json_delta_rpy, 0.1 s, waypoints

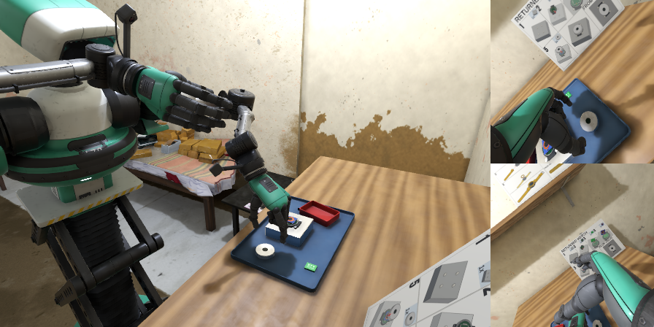R 450 116 399, 43 83 -35, 88 -48 -6, 96, tips 15 -12 123, 21 106 124, 4 106 125, -13 107 122, -28 104 102. L 485 231 62, -1 -1 -100, -100 4 1, 47, tips 15 -5 122, 15 -90 124, 6 -44 74, -10 -40 66, -22 -39 60. Base. Camera 851 -250 502, -62 68 -39, 75 66 -3

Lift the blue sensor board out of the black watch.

{"right": {"position": {"x": 0.2, "y": -0.1, "z": -0.3}}, "left": {"position": {"x": -0.2, "y": 15.0, "z": 0.9}, "rotation": {"roll": -1.4, "pitch": -0.1, "yaw": -11.8}, "grip": 0.32, "thumb": {"thumb_x": 0.5, "thumb_y": -11.1, "thumb_z": -15.2}, "index": {"index_x": 0.5, "index_y": 12.3, "index_z": -16.5}, "middle": {"middle_x": 0.0, "middle_y": 0.0, "middle_z": -0.1}, "ring": {"ring_x": -0.1, "ring_y": 0.0, "ring_z": -0.9}, "little": {"little_x": 0.2, "little_y": 0.1, "little_z": 0.0}}, "base": {"forward": 0.4, "left": 0.0, "turn_left": 0.0}}
